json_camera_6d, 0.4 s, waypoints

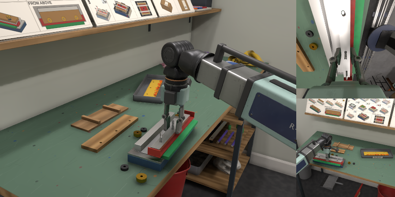R 76 87 901, -3 93 36, 90 19 -40, 26. Base. Camera 469, 3 -93 -36
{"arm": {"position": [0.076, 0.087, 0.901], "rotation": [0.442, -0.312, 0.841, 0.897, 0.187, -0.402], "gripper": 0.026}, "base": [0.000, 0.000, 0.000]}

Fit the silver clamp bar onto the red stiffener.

{"arm": {"position": [0.075, 0.090, 0.902], "rotation": [0.441, -0.312, 0.842, 0.897, 0.189, -0.400], "gripper": 0.041}, "base": [0.000, 0.000, 0.000]}
